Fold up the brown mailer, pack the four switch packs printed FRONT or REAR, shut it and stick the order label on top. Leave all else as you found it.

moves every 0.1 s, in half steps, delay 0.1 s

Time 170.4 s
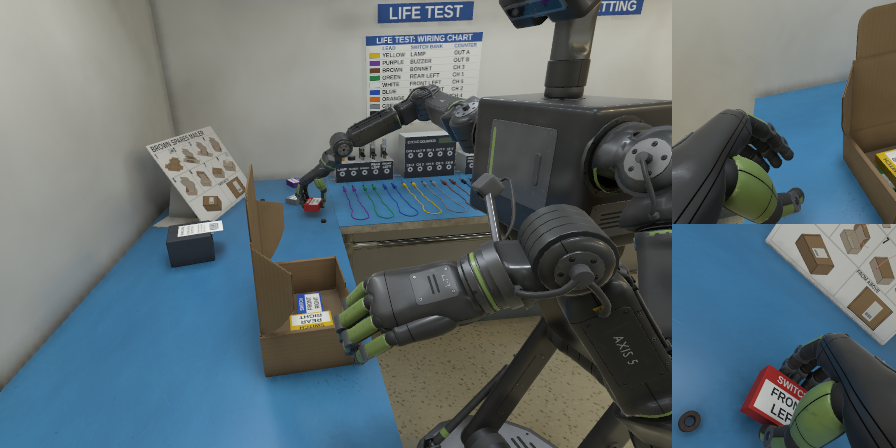C522 R474602558500600500401500516047t515512625i521574626m504574625r487574622l473572609e571528561 L509572345465584542593526526030t515476624i521430626m504431625r487431621l473428609e595598330

R517458387500492507500t500508499e513500501
R518476370500490507500
R518482367500490507500t500508500
R519484365499492509500
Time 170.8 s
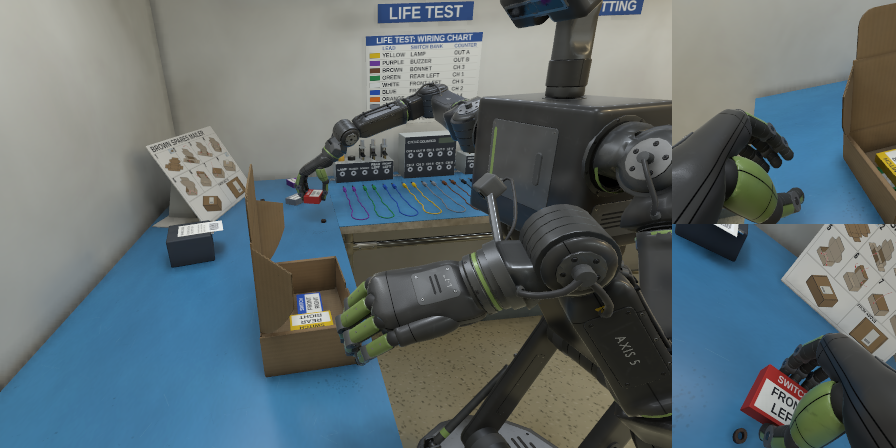C522 R477594534495600500401495510046t515513624i521574625m504574625r487574622l472572609e572528561 L509572345465584542593526526030t515476624i521430626m504431625r487431621l473428609e595598330

R521482362499492509500
R521482365500490507500
R520482366500490507500t499507499
R520482364499492509500t499506499i500497500
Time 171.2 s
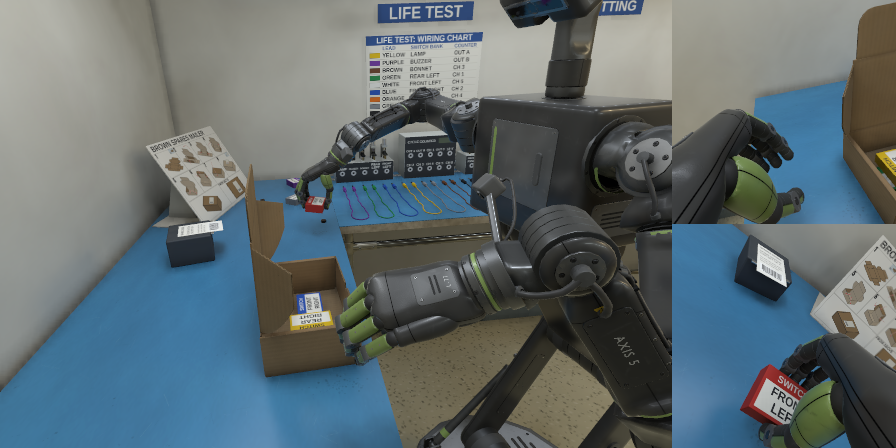C522 R481590505489599500401489503046t515513625i521574625m504574625r487574622l472572609e561534559 L509572345465584542593526526030t515476624i521430626m504431625r487431621l473428609e595598330

R519482365499492509500t499505499
R520484366500490507500t499506500
R520484366500490507500t499507500e381550430
R515484368500492504500e378546409
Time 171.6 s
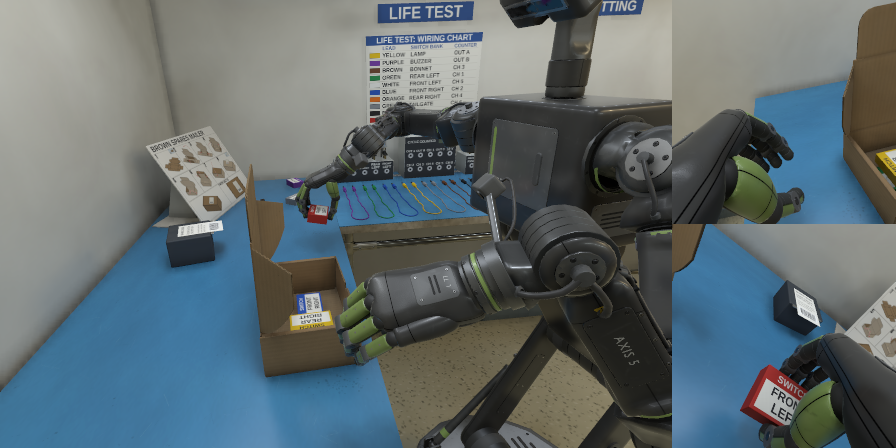C522 R484587479484599499401484497046t515512624i521574625m504574625r487574622l472572609e544542553 L509572345465584542593526526030t515476624i521430626m504431625r487431621l473428609e595598330

R510488367500490500500e383540393
R504496370502490494500e396534380
R496500372502490489500t500505500e411526371
R491502371502490485500e426514373
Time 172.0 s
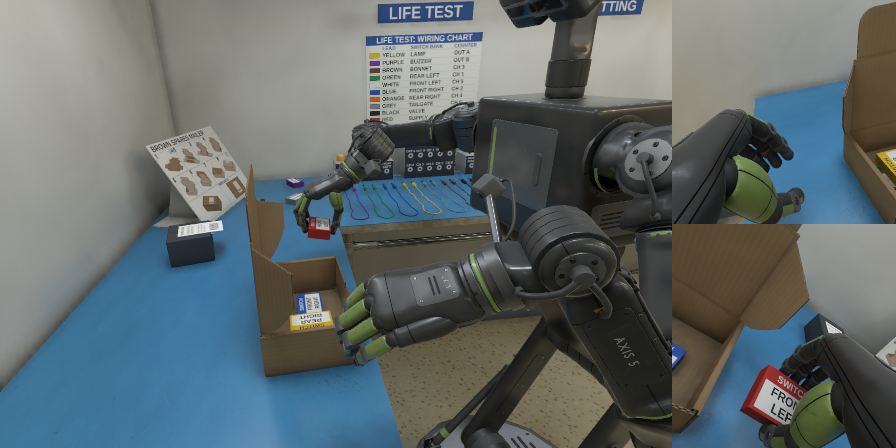C522 R485586447485599499402485490046t515512625i521574625m504574625r487574622l472572609e514552524 L509572345465584542593526526030t515476624i521430626m504431625r487431621l473428609e595598330

R488504372501490484500i500498500
R487504374502492482500t500506499
R488504384501492484500
R495502426501494491500r500498499
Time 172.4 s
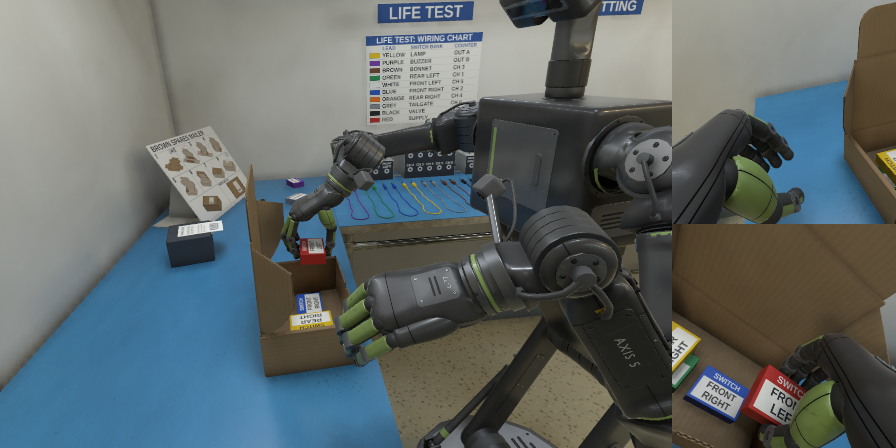C522 R483587420498600500401498484046t515512625i521574626m504574625r487573622l473572609e504554497 L509572345465584542593526526030t515476624i521430626m504431625r487431621l473428609e595598330

Rt499505500m500499500
R502498504
R500498507497500501500t499504500
Rr500499500
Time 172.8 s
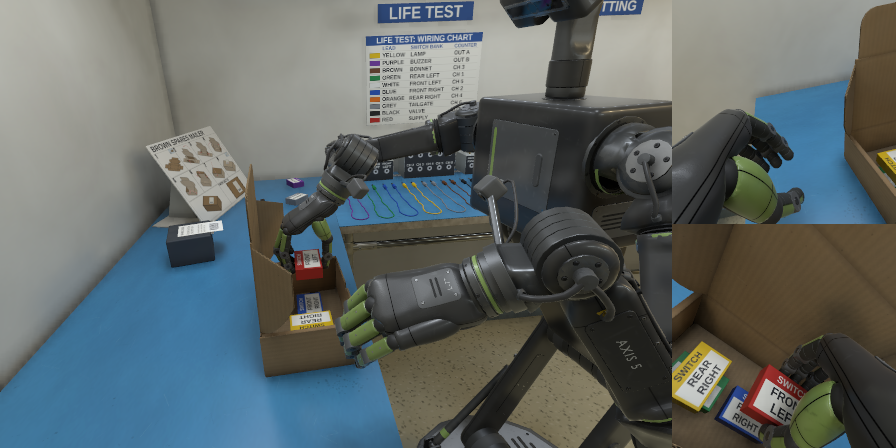C522 R482587413500600501402500482047t515512625i521574626m504574626r487573621l473572609e504554494 L509572345465584542593526526030t515476624i521430626m504431625r487431621l473428609e595598330

R499504502
R499528502
R499554502e506520506
R499564502
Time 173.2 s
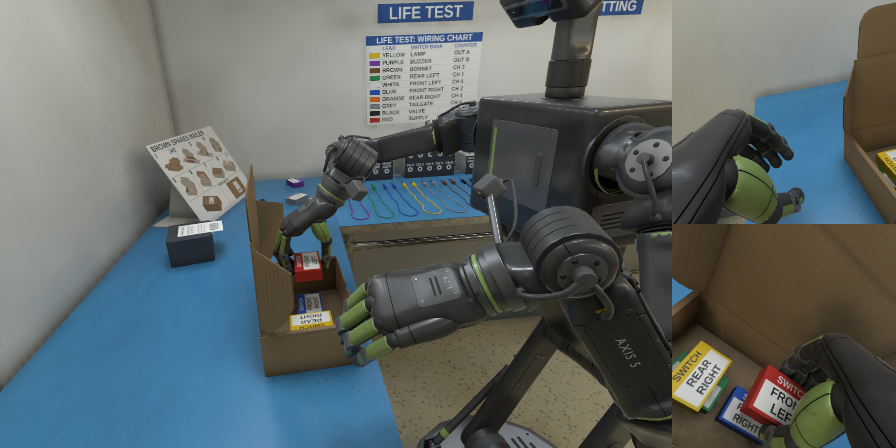C522 R482592414500600500402500482047t515512625i521574626m504574626r487573621l473572609e504556495 L509573345465584542593526526030t515476624i521430626m504431625r487431621l473428609e595598330

R501562503
R501550503
R501536503
R502516501
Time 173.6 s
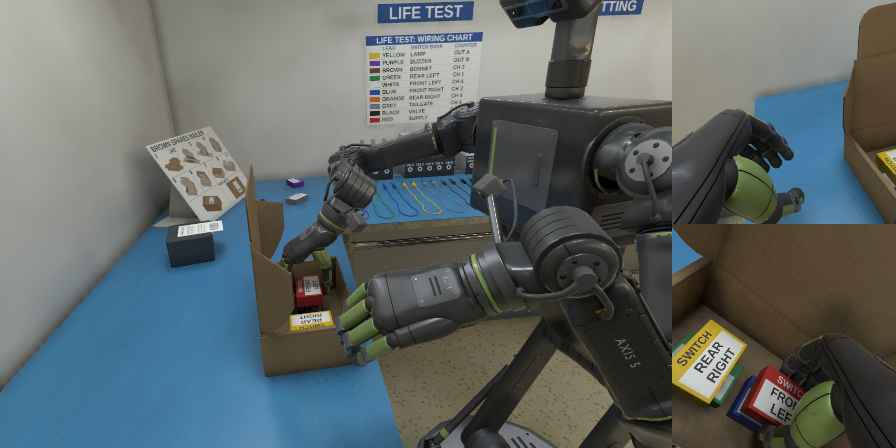C522 R482603414500600500402500482047t515512625i521574626m504574626r487573621l473572609e506561495 L509572345465584542593526526030t515476624i521430626m504431625r487431621l473428609e595598330

R503504502
hold
hold
hold
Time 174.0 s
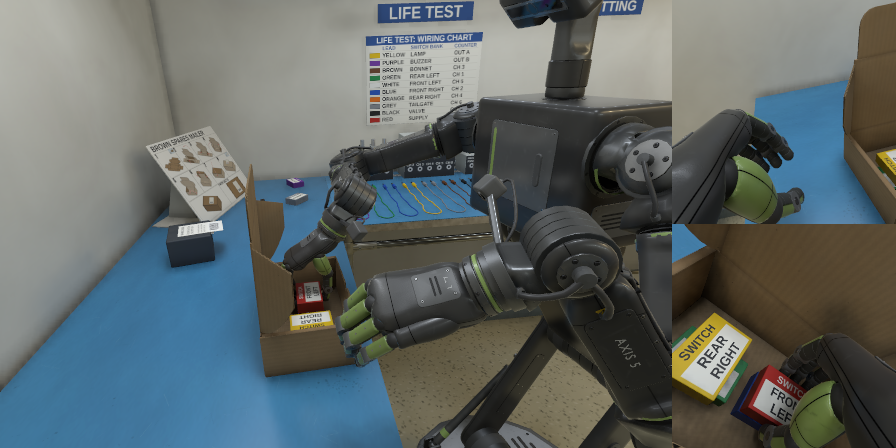C522 R482606414500600500402500482047t515512625i521574626m504574626r487573621l473572609e506562496 L509572345465584542593526526030t515476624i521430626m504431625r487431621l473428609e595598330

hold
R501498503
R500496504
hold
R502498504
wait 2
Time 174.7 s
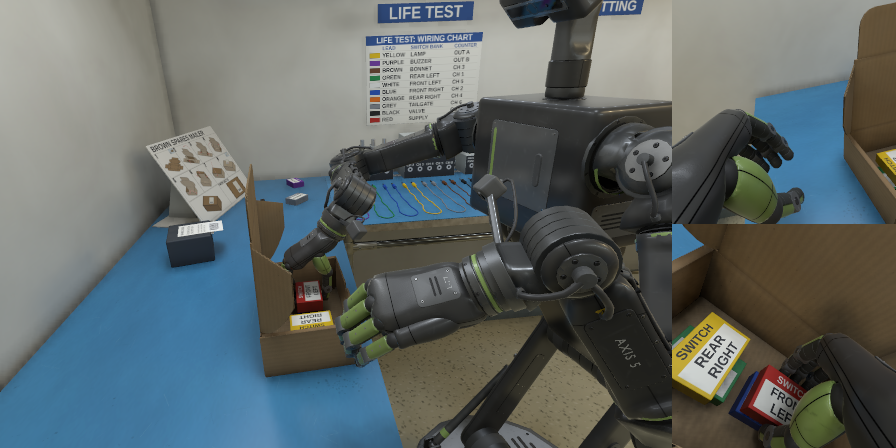C522 R482606414500600500402500482047t515512625i521574626m504574626r487573621l473572609e506562496 L509572345465584542593526526030t515476624i521430626m504431625r487431621l473428609e595598330

R502500501t500502500i500499500 L496496502t500503500i500497499m500496500r500496501l500496500
R502502501t500501500i500499500m500499500r500499500 L491496504503502499500
Rt500498500i500502500m500502500r500502500l500502500 L487496506506504499500i500497500l500497500
R501494503t500496500i500505500m500505500r500505500l500505500 L487496506506504499500r500499500
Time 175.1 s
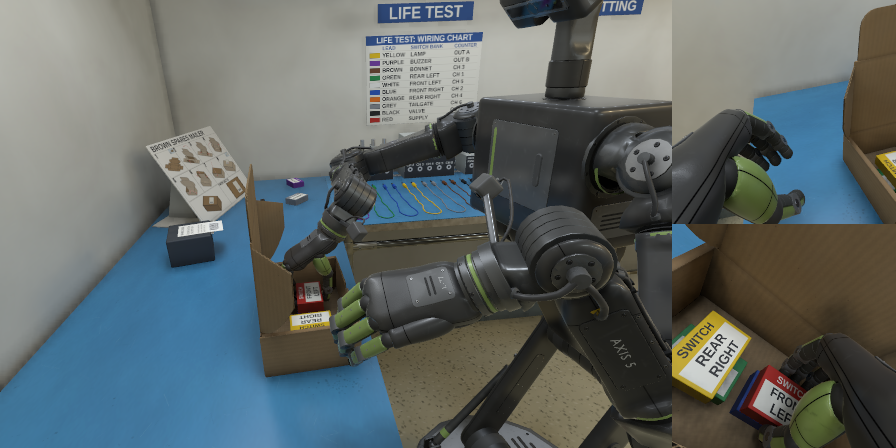C522 R482606414500600500402500482048t515511625i521574626m504574626r487573622l473572609e507563496 L507572345466583545594525525036t514478624i521428625m504427625r487427622l473425609e593598330

R502468501t500490500i500514500m500514500r500514500l500515500 L485496505504502498500
R503438502t500486500i500519500m500519500r500517501l500521498 L485494505504502498500
R511412502501500503500t500492499r500516500e486456496 L485494505506502499500
R515398502500500507500i500507499e485446490 L485494505506504499500
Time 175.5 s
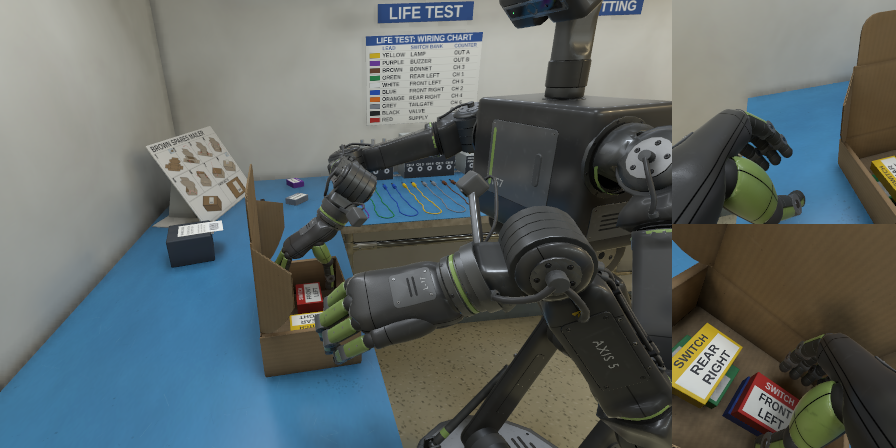C522 R482595414499600500402499482079t515498625i521593626m504592626r487591622l473593607e505557496 L503572346469582548594522524037t514479624i521427625m504427625r487427622l473425609e590596330

R520392498496500521500t500501500l500501500 L482496505506504499500
R523396493492500535500l500501500 L482496505506504499500
R524402492491500544500 L482494505506504499500
R523406491491500549500 L482494505505502496500
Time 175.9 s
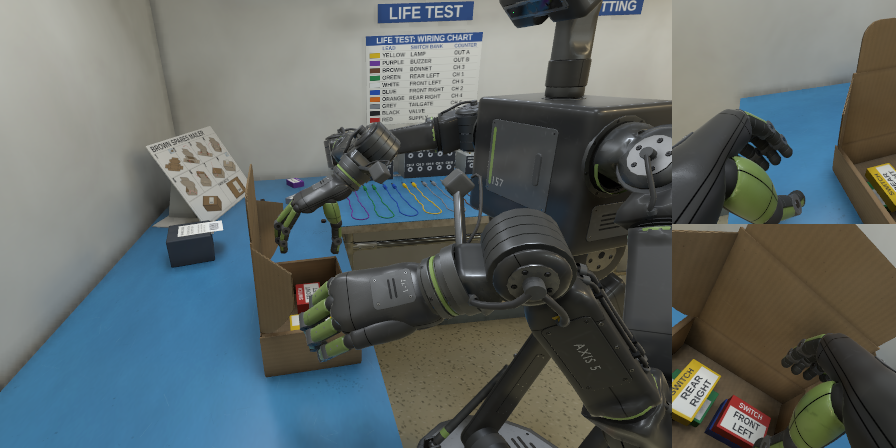C522 R485575413480598496404480482080t515499625i521594625m504595626r487595622l473595607e503550494 L500571347471580552595520522037t514479624i521427625m504427625r487427622l473425609e587595330

R520406491492500550500e492454476 L482494505505502496500
R513406491492500547500e494450475 L482496505506504499500
R497402489492500542500e495448482 L482496505506504499500
R479406492494500536500e500454493 L484496507506504499500
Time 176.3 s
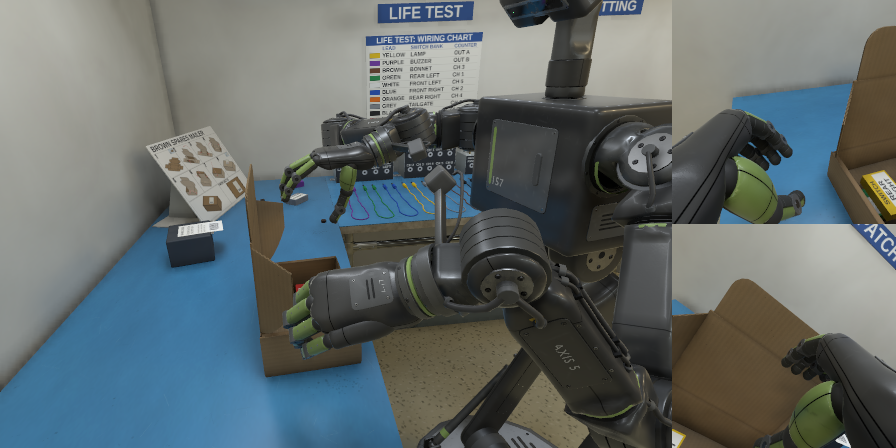C522 R487554410447584490417446485080t515499625i521595625m504595626r487595622l473596607e501540488 L496571348474578556596517521037t514479624i521427625m504427625r487427622l473425609e582594330

R453430492495500527500e502466508 L482492505506502499500
R433464491495500518500e502486520 L481496507506502499500
R425492491497500512500 L481494507506504499500
R430516491498500511500 L482496505506504499500
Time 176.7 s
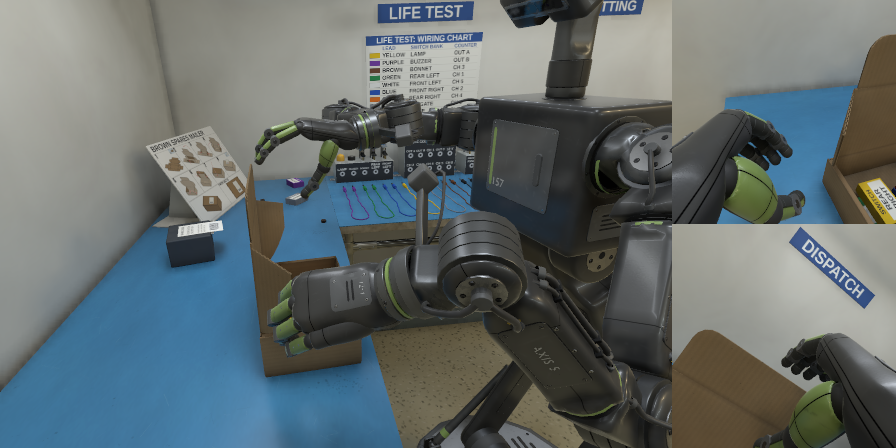C522 R473542407432572488429431487080t515499625i521595625m504595626r487595622l473596607e501533490 L491570349477576561597515519037t514479624i521427625m504427625r487427622l473425609e577592331

R446532492498500511500 L482494505504504498500
R465540495497500508500 L484494507504504498500
R476542497497500508500 L484494507507502497500
R478542498497500512500e501522503 L484494507507502497500
